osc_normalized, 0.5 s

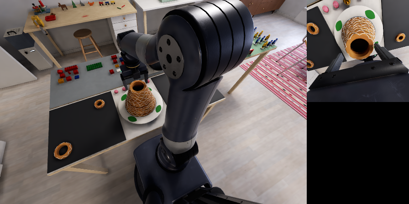R 420 40 227, -1 0 -100, 0 -100 0, 99. Base. Camera 4 125 694, 50 -22 -84, -40 -92 0

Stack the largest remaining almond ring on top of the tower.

[-0.142, 0.654, -0.012, 0.000, 0.000, 0.000, -0.80, 0.000, 0.000, 0.000]
